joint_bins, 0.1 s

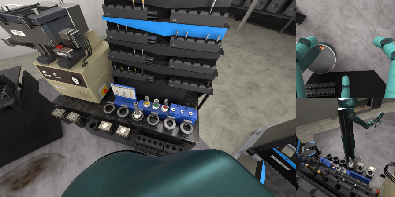R joints -88 42 80 48 -111 95, 12 532 234, -7 22 -97, 98 18 -3, 121, tips 0 -69 153, 59 34 153, -59 34 153. Torso joints 845. Base. Head -35 52. Camera 91 -42 835, 50 -35 -79, -57 -82 0

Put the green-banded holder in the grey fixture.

139 113 152 132 129 122 183 128 130 128 126 127 128 130 127 128 128 128 128 128 128 128
